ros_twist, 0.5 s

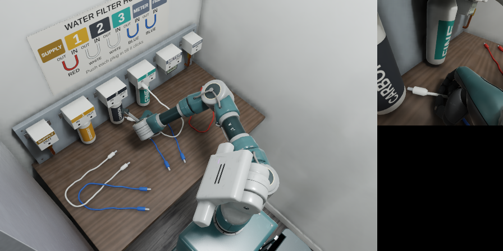R 651 -194 782, 44 13 -89, 27 -96 0, 0, tips 17 36 106, 19 52 108, 7 45 62, -10 43 56, -22 42 51. Base. Camera 29 258 1916, 33 -45 -83, -71 -70 9

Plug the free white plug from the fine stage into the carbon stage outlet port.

twist: {linear: {x: -0.104, y: 0.095, z: 0.000}, angular: {x: -0.04, y: 0.09, z: 0.36}}
gripper: {position: 0.000}
thumb: {thumb_x: 0.000, thumb_y: 0.000, thumb_z: 0.000}
index: {index_x: 0.000, index_y: 0.000, index_z: 0.000}
middle: {middle_x: 0.000, middle_y: 0.000, middle_z: 0.000}
ring: {ring_x: 0.000, ring_y: 0.000, ring_z: 0.000}
little: {little_x: 0.000, little_y: 0.000, little_z: 0.000}
cmd_vel: {linear: {x: 0.000, y: 0.000}, angular: {z: 0.000}}
